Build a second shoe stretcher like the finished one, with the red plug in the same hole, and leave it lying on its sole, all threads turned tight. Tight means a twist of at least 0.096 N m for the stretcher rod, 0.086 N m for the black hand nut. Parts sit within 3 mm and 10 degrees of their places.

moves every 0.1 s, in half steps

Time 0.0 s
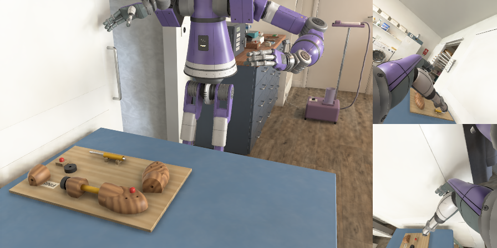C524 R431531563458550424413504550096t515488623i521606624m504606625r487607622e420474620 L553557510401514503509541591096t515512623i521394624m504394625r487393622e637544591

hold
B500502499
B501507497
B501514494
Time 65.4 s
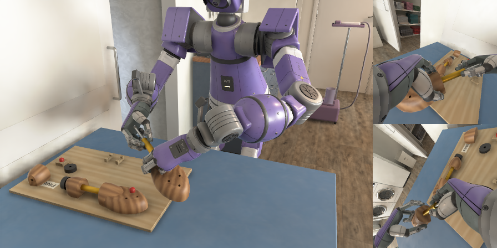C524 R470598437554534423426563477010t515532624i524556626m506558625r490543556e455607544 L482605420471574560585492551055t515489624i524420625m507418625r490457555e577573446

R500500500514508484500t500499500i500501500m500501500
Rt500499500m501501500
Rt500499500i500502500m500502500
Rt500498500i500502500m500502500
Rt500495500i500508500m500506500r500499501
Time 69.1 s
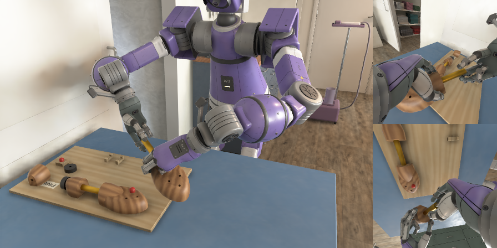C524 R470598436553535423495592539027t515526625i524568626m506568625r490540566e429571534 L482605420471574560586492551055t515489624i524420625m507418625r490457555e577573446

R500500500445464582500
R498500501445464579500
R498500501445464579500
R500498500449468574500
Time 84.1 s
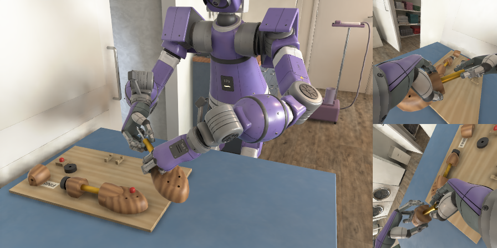C524 R470598436555534424428566478014t511529624i524556625m506558626r490543555e455606541 L482605420471574560585492551055t513489624i525420625m507417626r490457555e577573446

Rt502496500i500508500m500507500r500499502
R500500500t502495500i500509500m500508499r500498506
Rt502498500r500497507
Rt502501500r500498507
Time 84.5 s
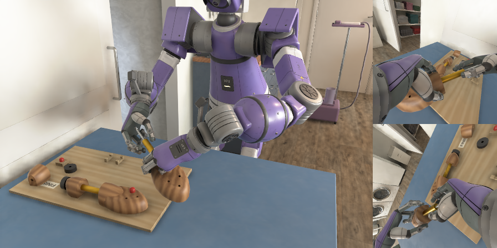C524 R470598436555535424428566478026t514524624i524565625m506566625r490541560e455606541 L482605420471574560586492551055t514489624i524420625m507418626r490457555e577573446

R500500500498498504500t501501500i500502500m501502500r500499505
R500500500483490525500
R500500500466480547500r500500502
R501500502459474556500e480502559
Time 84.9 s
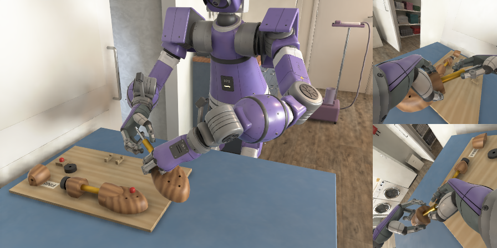C524 R470598436554535424418542461027t515526624i524567625m507568625r490540566e454607546 L482605420471574560586492551055t514489624i524420625m507418626r490457555e577573446

R501500502459472559500
R501500502458474557500
R501500502460476553500
R501500502476486534500
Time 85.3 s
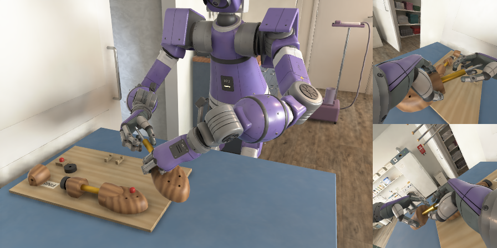C524 R470599436555535424419497441027t515526624i524567625m507568625r490540566e450607557 L482605420471574560585492551055t514489624i524420625m507418626r490457555e577573446

hold
hold
R503500501499500498500t500503500i500499500m500498500 Lt509444478
R504500502496502498500t501503500i500500501m500499500
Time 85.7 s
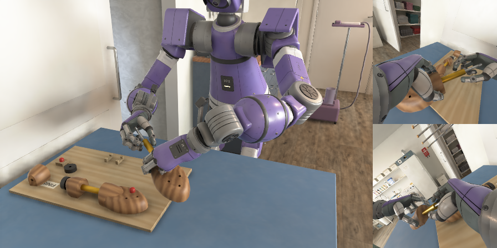C524 R470599436554534423421491440025t515527624i524567625m507567625r490540566e450607558 L482605420471574560585492551055t515489624i524420625m507418626r490457555e577573446

Rt501510498i500497499m499496499r500500498
Rt500504500i500496500m500496500r499500500
Rt500503500i500495500r500500501
R500500500t500501501m500497501r500500501
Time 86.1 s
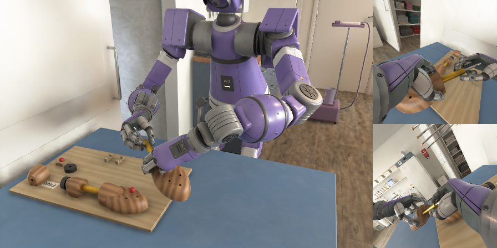C524 R470598436554533423420491440016t515532624i524563625m506563625r490540566e452608559 L482605420471574560585492551055t516489624i524420625m507418625r490457555e577573446

Rt500503500i500496500m500496500
Rt500503500i500495500m500495500
Rt500499500i500495500m500498500
Rt500506498i499498499m500498499
Rt501515495i499495497m499495497r500500497
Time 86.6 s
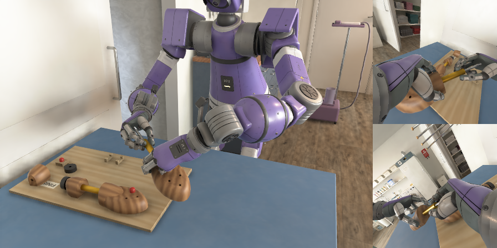C524 R470598436554533423420491441013t515532624i524559626m506560626r490540566e452608559 L482605420471574560586492551055t516489624i524420625m507418625r490457555e577573446

Rt502520493i499493497m499492496
Rt501514496i499494498m500494497r500500497
R500500500503500498500m500493497r500500497
R500500500512506485500i498493498
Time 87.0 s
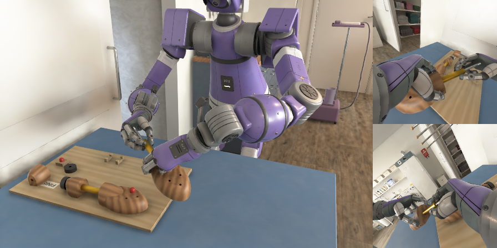C524 R471599436554533423420491440010t515535624i524560625m506560625r490540563e451608558 L482605420471574560585492551055t517489624i524420625m507418625r490457555e577573446

R500500500520512471500r500500497e504502483 Lt505443477m499527491
R500500500523514465500t502514495r500501497
R500500500524516466500t504515495
R500498500525516465500m500492497r500501497
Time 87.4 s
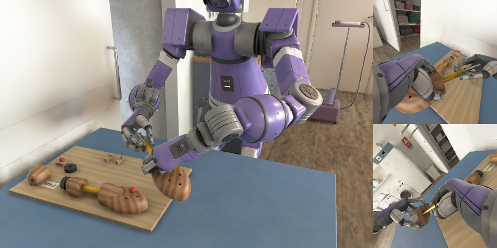C524 R470599436554533423416517448010t512535624i523558625m506561625r490541559e453608554 L482605420471574560585492551055t516489624i524420625m507418625r490457555e577573446

R500498500524514464500t507516494i499494498m500491496
R500500500524514464500t508518493i499493497m500490495r500501498e505496466
R500500500525516465500t508519493m499488495
R500500500525516465500r500502499
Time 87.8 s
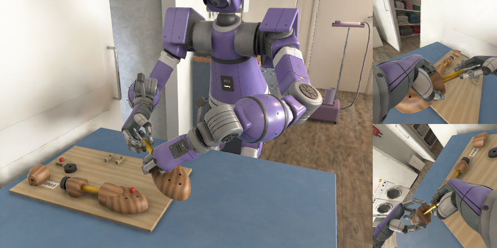C524 R471598436554533423420548464009t512536623i524557624m507562625r490542556e455608546 L482605420471574560585492551055t516489624i524420625m507418625r490457555e577573446

R501500502524514466500t509519493i498494498
R501500502513508480500
hold
R500500500502500499500m500485493
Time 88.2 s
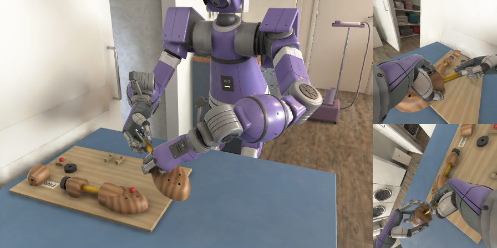C524 R471598436554533423428566478005t519539623i523555624m506562626r490544555e457608542 L482605420471574560586492551055t514489624i524420625m507418625r490457555e577573446

Rt499515494m500484493
hold
Rt496507498i500498500m499490496
Rt499503499i500499500m500497499
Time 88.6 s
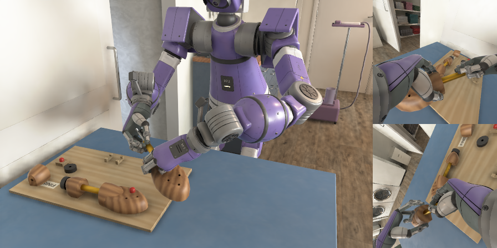C524 R471599436554533423428566478002t522541622i523554624m506561625r490544555e457608541 L482605420471574560586492551055t513489624i524420625m507418625r490457555e577573446

Rt500500499i500501500m500501500
Rt500499500i500502500m500502500
Rt500499500i500503500m500502500
Rt500498500i500503500m500502500
Rt498493500i500507500m500505499r500499502
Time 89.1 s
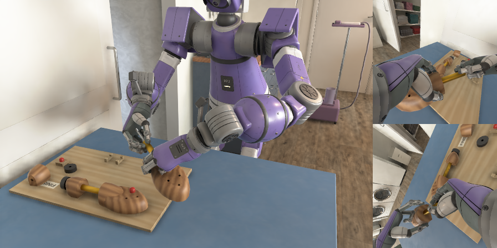C524 R471598436554533423428566478008t523538623i523557624m506564626r490544555e457608541 L482605420471574560586492551055t513489624i524420625m507417625r490457555e577573446

Rt495489501i500510501m500504499r500499505
Rt492488501i500508501r500499505
Rt494493501r500499505
R498498504498500501500t497495501i500504501m500502500r500499505 Lt509444477m498528491
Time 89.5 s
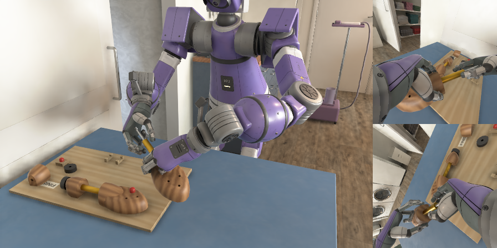C524 R471599436554533423428566478027t515526624i523567625m506568625r490542562e457608541 L482605420471574560585492551055t514489624i524420625m507418625r490457555e577573446

R489494516496498505500t499492501i500509501m500507501r500499504
R480488532493496511500t500492500i500509500m500508500r500499503
R466484547489494516500r500499502
R456480558487492520500t500497500m500503500e460488576
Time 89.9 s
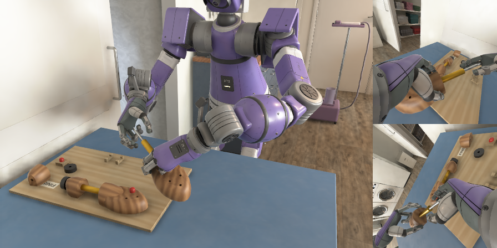C524 R465596444554533423423557471043t515518624i523576625m506576625r490540566e454608549 L482605420471574560585492551055t516489624i524420625m506418625r490457555e577573446

R455482556488488522500
R454484550489486524500t500498500i500502500m500502500
R448494530494484525500t500493500i500508500m500507500
R445504511503480527500t500487500i500513500m500513500
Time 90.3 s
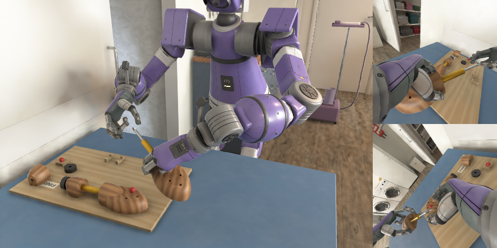C524 R455593452555537426418542461049t515515624i523579625m506579625r490540566e445602564 L482605420471574560585492551055t516489624i523420625m506418625r490457555e577573446

R442510498505478527500t500488500i500512500
R442510494506478529500
R442510494506478529500
R441510492506478529500m500501500
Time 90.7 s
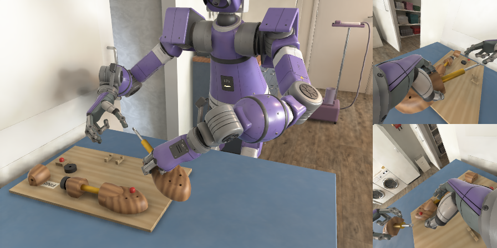C524 R441597452557555439419525446072t515503624i523590625m506590625r490540566e436593565 L482605420471574560585492551055t516489624i523420625m506418625r490457555e577573446

R443512491506480529500
R442512494507480531500
R442512494509478530500 Lt506444478
R444512493509478530500
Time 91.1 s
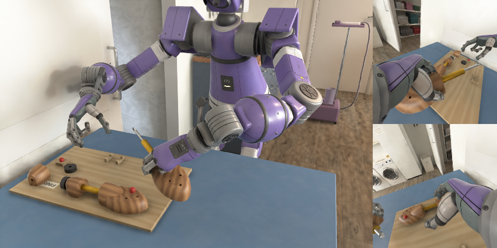C524 R428600450552570452425511435073t515503624i523591625m506590625r490540566e430586563 L482605420471574560585492551055t515489624i523420625m506418625r490457555e577573446

R444512493507478531500
R442512494507478531500
R442512494507478531500
R444512493507476531500
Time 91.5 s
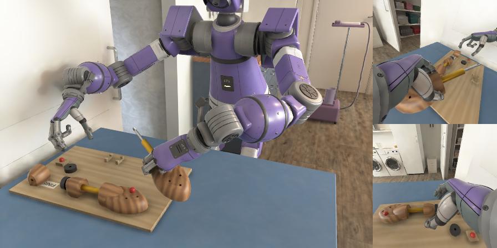C524 R415603449542583464437499423073t515503624i523591625m506590625r490540566e428582557 L482605420471574560585492551055t515489624i523420625m506418625r490457555e577573446

R445512492506476529500
R444512493506478529500
R446514493507478531500
R445514494506478532500
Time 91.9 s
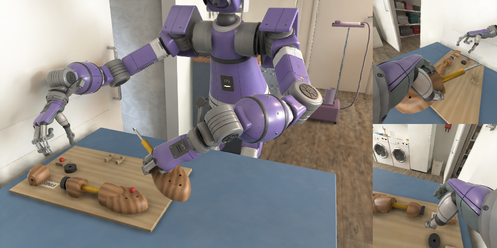C524 R402607448528593475453490412073t515503624i523591625m506590625r490540566e427578551 L482605420471574560585492551055t515489624i523420625m506418625r490457555e577573446

R445514494506478532500
R445514494507478531500 Lt505444478m500528491
R445514494507478531500
R448514492507478531500
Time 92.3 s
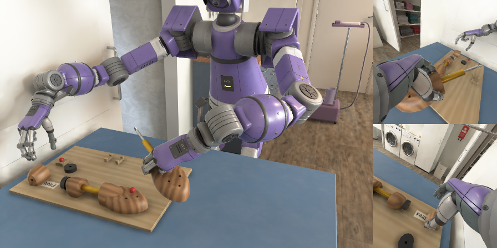C524 R389610446509598483471486405073t515503624i523591625m506590625r490540566e427575543 L482605420471574560585492551055t513489624i524420625m506418625r490457555e577573446

R455520495507482526500
R463528497505486520500
R476532499504490514500
R490530499
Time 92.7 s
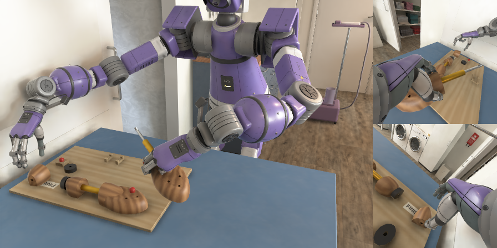C524 R382615446499599486482486403073t515503624i523591625m506590625r490540566e428572536 L482605420471574560585492551055t513489624i524420625m507418625r490457555e577573446

R497520499499498503500
hold
hold
hold
R501514502t500504500i500498500m500499499 Lt509444478
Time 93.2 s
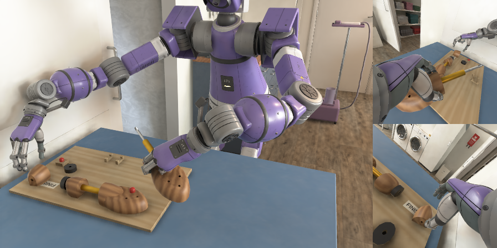C524 R382618446497599486483486402073t515503624i523591625m506590625r490540566e429573535 L482605420471574560585492551055t513489624i524420625m507418625r490457555e577573446

R503528501t501511500i500494500m500495499r500500498
R503540501500498500500t500505500i500497500m500498500r500500499
R502544499t500498500i501500500r500500501
R500540500i500502500r500500501
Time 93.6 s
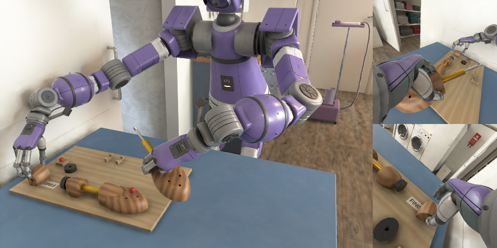C524 R382626446498599486484486402063t515509624i524587625m506588625r490540565e431575533 L482605420471574560585492551055t514489624i524420625m507418625r490457555e577573446

R500530500m500501500
R500522500
R500514500
hold
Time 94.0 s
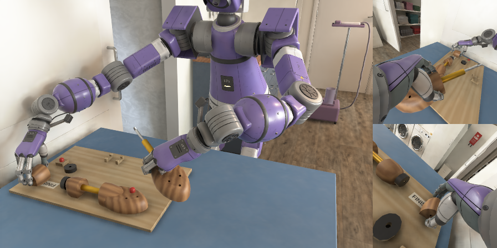C524 R382631446498599486484486402068t515505624i523588625m506588625r490540566e432576531 L482605420471574560586492551055t514489624i524420625m507418625r490457555e577573446

hold
Rt500504500i500497500m500497500
Rt500506500i500494500m500495500
Rm500495500
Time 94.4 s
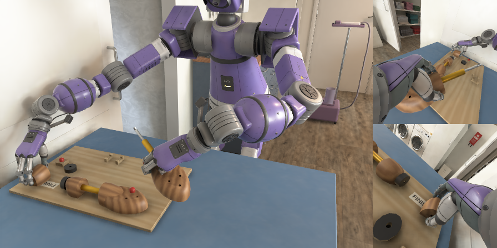C524 R382631446498599486484486402060t515509624i523584625m506585625r490540566e432576531 L482605420471574560585492551055t514489624i524420625m507418625r490457555e577573446

Rt500505500i500495500m500495500
Rt500504500i500495500m500495500
Rt500504500i500495500m500495500
Rt500504500i500495500m500495500
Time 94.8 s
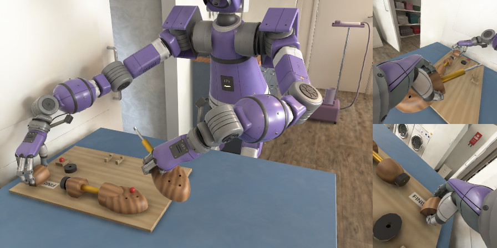C524 R382631446498599486484486402051t515513624i523579625m506580625r490540566e432576531 L482605420471574560585492551055t514489624i524420625m507418625r490457555e577573446

Rt500504500i500495500m500495500
Rt500499500i501500500m500495500
Rt500505500i500499500m500499500
Rt501514498i499495499m500496498r500500498
Rt502524496i499490499m500492498r500500497
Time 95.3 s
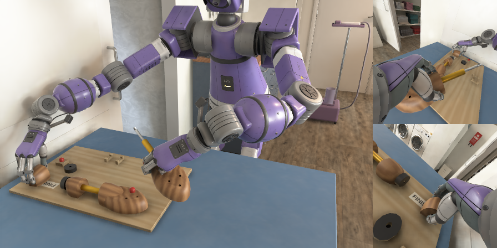C524 R382631446498599486484486402047t515515624i524577625m506577625r490540565e432576531 L482605420471574560586492551055t514489624i524420625m507418625r490457555e577573446

Rt502523495i499489498m500490497r500500497
Rt501523495i499487498m500488497r500500497
Rm500487497r500500497
Rr500500497
Rr500500497
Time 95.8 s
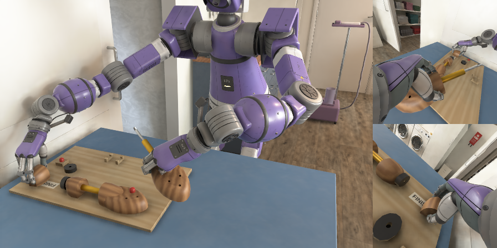C524 R382631446498599486484486402045t515516624i524576625m507576625r490540560e432576531 L482605420471574560586492551055t514489624i524420625m507418625r490457555e577573446

hold
R501492502t502524495r500501497
R503482501500502500500
R509474504500510500500
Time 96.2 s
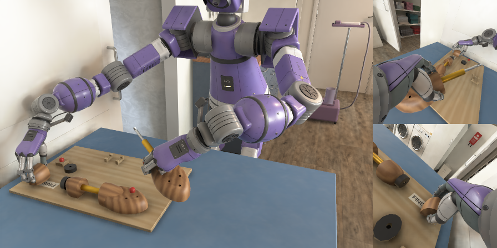C524 R382630446498599486484486402045t515516624i524576625m507576625r490541557e432576532 L482605420471574560586492551055t514489624i524420625m507418625r490457555e577573446

R518470506500518500500r500501499
R530472507500526500500
R540476508499534498500e487510555
R546482509499536498500
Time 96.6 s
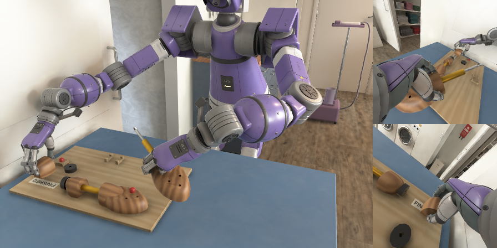C524 R388624447495599487465486407045t515516624i524576625m507576625r490542556e429579544 L482605420471574560586492551055t514489624i524420625m507418625r490457555e577573446

R546484509499538498500
R545490507499538498500
R543494509499540498500
R543498509501538497500
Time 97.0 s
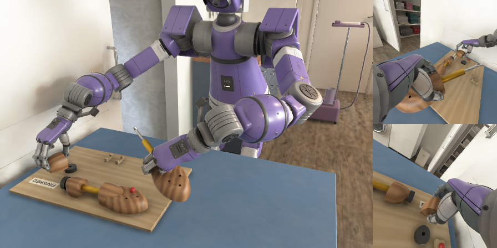C524 R398621450492599489440486421045t515516624i524576625m507576625r490542556e430583548 L482605420471574560586492551055t514489624i524420625m507418625r490457555e577573446

R541500510499538498500
R543502509500538500500
R543506509500538500500
R543510509500538500500
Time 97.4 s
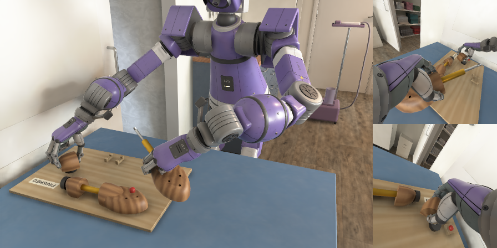C524 R407622452489599491420486442045t515516624i524576625m507576625r490542556e434589546 L482605420471574560586492551055t514489624i524420625m507418625r490457555e577573446

R541516510502538499500
R540522508502536499500
R536526506500532500500
R528530504500522500500e520514483
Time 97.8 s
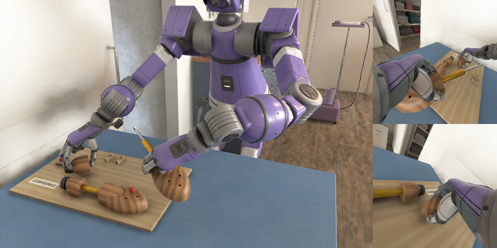C524 R416626454487599494407486466045t515516624i524576625m507576625r490542556e441595540 L482605420471574560586492551055t514489624i524420625m507418625r490457555e577573446

R517528504502512499500
R507522503502506499500
R503514501t501518497i499491499m499491498r500501500
R500506500500500500500t500506500i500497500m500497500r500501500
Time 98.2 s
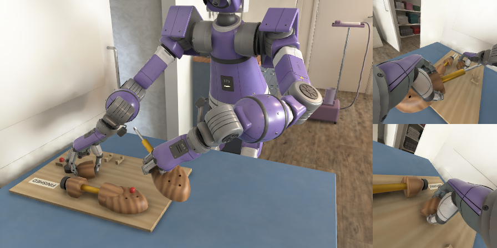C524 R418631454488599495405487471045t515516624i524576625m506576625r490542556e443596539 L482605420471574560586492551055t514489624i524420625m507418625r490457555e577573446

Rt500499500i500501500m500501500r500499500
Rt500499500i500501500r500499500
Rt500499500i500502500m500502500
Rt500498500i500502500m500502500
Rt500495500i500505500m500506500r500500502
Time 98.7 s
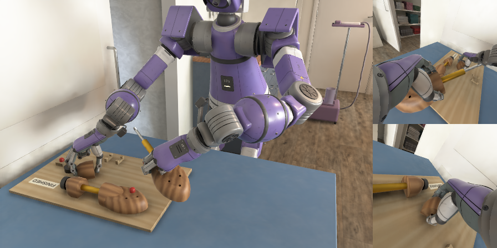C524 R418631454488599495405487471051t515513624i524579626m507579625r490542556e443596539 L482605420471574560585492551055t514489624i524420625m507418625r490457555e577573446

Rt500491500i500510500m500510500r500499505
Rt500493500r500498506
Rr500499506
Rr500499505
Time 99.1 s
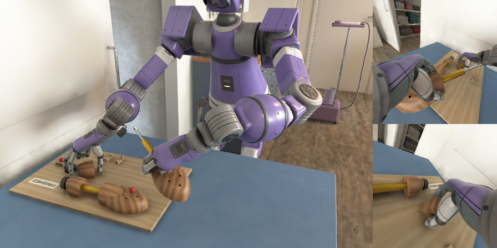C524 R418632454488599495405487471067t515506625i524588626m507588625r490540561e443596539 L482605420471574560586492551055t514489624i524420625m507418625r490457555e577573446

hold
Rr500500502
hold
hold
R500486500
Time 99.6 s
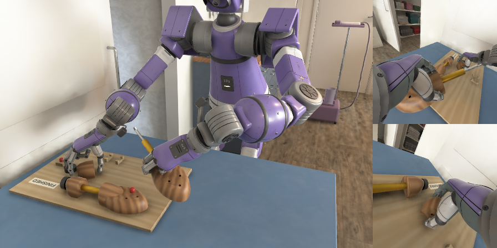C524 R418631454488599495405487471069t515505624i524588626m507588625r490540566e443596539 L482605420471574560586492551055t514489624i524420625m507418625r490457555e577573446

R500470500
R500460500
R503456501
R500458500
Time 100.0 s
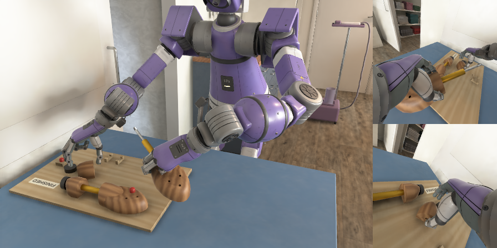C524 R418622454487599495405487471069t515505624i524588626m507588625r490540566e442594538 L482605420471574560586492551055t514489624i524420625m507418625r490457555e577573446

R500466500500494500500t500498500i500502500m500502500
R500482500506458501500
R500494500512418504500e453472565
R499500503512400504500
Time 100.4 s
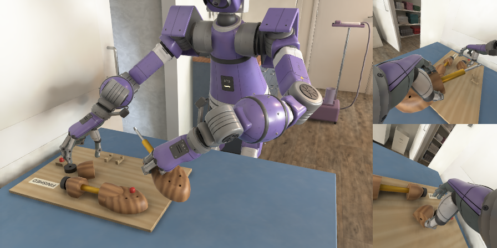C524 R418619454487599496425488435072t515503624i524590626m507590625r490540566e436590544 L482605420471574560586492551055t514489624i524420625m507418625r490457555e577573446

R501500502512394504500
R501500502512396504500
R500500500512396504500
R500500500511400503500e473450505
